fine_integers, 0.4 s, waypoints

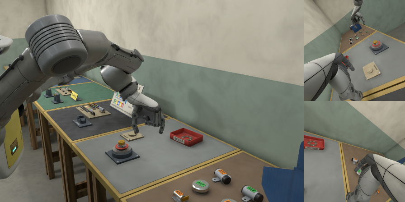R 600 -124 178, 0 0 -100, 96 -29 0, 46, tips 12 8 133, 16 94 135, 7 47 80, -11 43 71. L 587 322 158, 1 -2 -100, -49 87 -2, 45, tips 12 -9 134, 16 -92 135, 7 -47 80, -11 -43 71. Base. Camera 421 -1002 556, 20 93 -29, 98 -22 -1
59980,-12430,17776,-25181,-18728,0,4596,1176,825,13279,1623,9359,13485,712,4724,7992,-1075,4319,7139,58651,32167,15790,-8027,30303,-323,4476,1171,-870,13404,1607,-9214,13549,689,-4717,8035,-1108,-4330,7083,0,0,0

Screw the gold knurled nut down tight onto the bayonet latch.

done
